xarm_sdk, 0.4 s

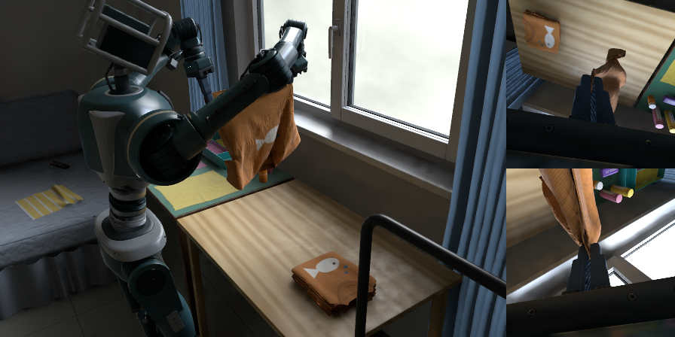R 585 31 1297, 24 51 -83, -7 86 51, 3. L 287 31 1290, 17 -20 -96, 2 98 -20, 3. Base. Camera -271 -1196 1674, 45 79 -42, 86 -51 -5
right.set_servo_cartesian([585.4, 31.2, 1297.0, 148.5, 13.8, 176.0])
right.set_gripper_position(20)
left.set_servo_cartesian([287.1, 30.7, 1290.1, -168.2, 10.0, -179.1])
left.set_gripper_position(21)
base.move(0.0, 0.0, 0.0)

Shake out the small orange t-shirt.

right.set_servo_cartesian([588.1, 40.0, 1295.1, 149.1, 13.6, 176.4])
right.set_gripper_position(2)
left.set_servo_cartesian([290.9, 37.5, 1291.2, -167.7, 9.7, -178.9])
left.set_gripper_position(2)
base.move(0.2, 0.5, 0.1)
